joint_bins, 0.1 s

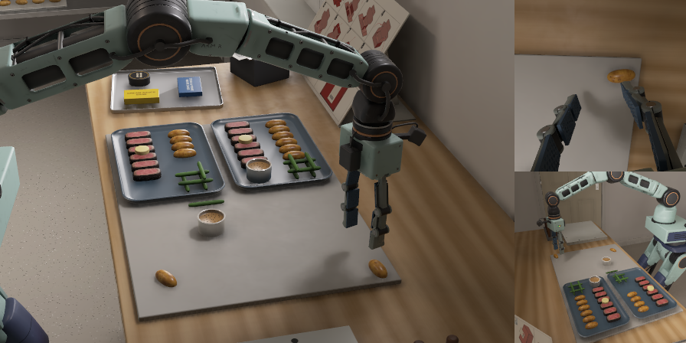R joints 3 63 14 51 -14 67 -17, 698 32 82, 0 0 -100, 43 -90 -1, 64. Torso joints 382. Base. Camera 410 -1186 894, 7 87 -50, 100 -8 0

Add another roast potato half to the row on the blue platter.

129 136 127 117 130 130 132 117 128 128 128 128
